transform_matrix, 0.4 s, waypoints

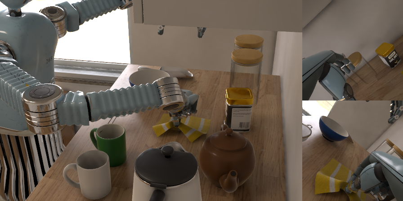R 590 -85 50, 0 3 -100, 6 100 3, 0, tips 19 80 126, 18 96 127, 7 70 73, -10 65 58, -22 63 51. L 550 155 244, 1 1 -100, -100 0 -1, 108, tips 16 -23 126, 25 -155 127, 6 -155 127, -11 -156 122, -28 -156 103. Camera 786 -1081 681, -24 84 -48, 97 25 -3
right matrix: -0.998 0.059 0.001 0.590 0.059 0.998 0.035 -0.085 0.001 0.035 -0.999 0.050; gripper: 0.000; thumb: 0.019 0.080 0.126; index: 0.018 0.096 0.127; middle: 0.007 0.070 0.073; ring: -0.010 0.065 0.058; little: -0.022 0.063 0.051
left matrix: 0.000 -1.000 0.005 0.550 -1.000 0.000 0.009 0.155 -0.009 -0.005 -1.000 0.244; gripper: 0.108; thumb: 0.016 -0.023 0.126; index: 0.025 -0.155 0.127; middle: 0.006 -0.155 0.127; ring: -0.011 -0.156 0.122; little: -0.028 -0.156 0.103

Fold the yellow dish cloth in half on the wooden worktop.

right matrix: -0.998 0.059 0.001 0.592 0.059 0.998 0.035 -0.032 0.001 0.035 -0.999 0.056; thumb: 0.017 0.085 0.123; index: 0.019 0.090 0.124; middle: 0.007 0.069 0.069; little: -0.021 0.062 0.051
left matrix: 0.000 -1.000 0.005 0.550 -1.000 0.000 0.006 0.156 -0.006 -0.005 -1.000 0.243
